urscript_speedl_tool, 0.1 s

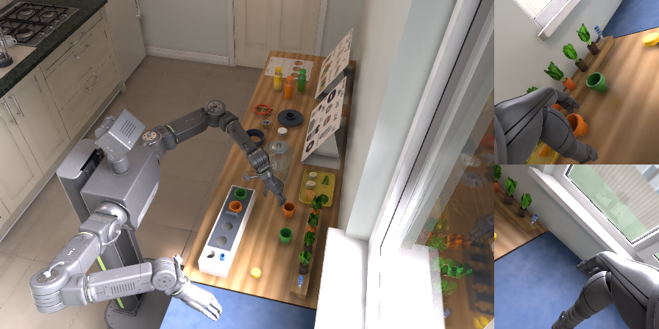R -138 1194 569, 0 100 0, 97 0 -24, 81, tips 13 -10 103, 18 89 104, 3 90 105, -11 90 102, -24 88 86. L 104 1341 1112, 0 100 1, -78 0 62, 65, tips 13 -1 104, 20 -78 105, 5 -78 105, -8 -33 55, -18 -33 50. Base. Camera 2306, 0 71 70, 100 0 0

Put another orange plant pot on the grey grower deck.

speedl(in_tool([0.000, 0.000, 0.000, 0.00, 0.00, 0.00]), a=5) # right
rq_move(0) # right
set_thumb([0.000, 0.000, 0.000]) # right
set_index([0.000, 0.000, 0.000]) # right
set_middle([0.000, 0.000, 0.000]) # right
set_ring([0.000, 0.000, 0.000]) # right
set_little([0.000, 0.000, 0.000]) # right
speedl(in_tool([-0.087, -0.116, 0.045, 0.03, 0.04, -0.35]), a=5) # left
rq_move(48) # left
set_thumb([0.000, 0.000, 0.000]) # left
set_index([0.000, 0.000, 0.000]) # left
set_middle([0.000, 0.000, 0.000]) # left
set_ring([0.000, 0.000, 0.000]) # left
set_little([0.000, 0.000, 0.000]) # left
set_base([0.000, 0.000, 0.00])
